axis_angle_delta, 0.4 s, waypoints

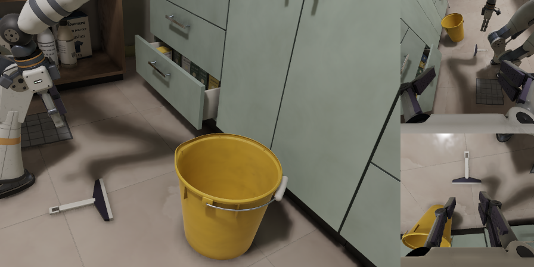R 115 -294 336, 19 -8 -98, 40 92 0, 48. L 338 187 641, -9 -76 -65, -96 24 -15, 120. Camera -205 -1077 818, 62 55 -55, 69 -72 7

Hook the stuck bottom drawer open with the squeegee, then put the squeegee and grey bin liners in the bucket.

right position: -0.3 0.0 -10.3; rotation: -0.04 1.00 0.05 0.8
left position: -0.1 0.0 -10.6; rotation: -0.32 0.94 -0.08 0.8
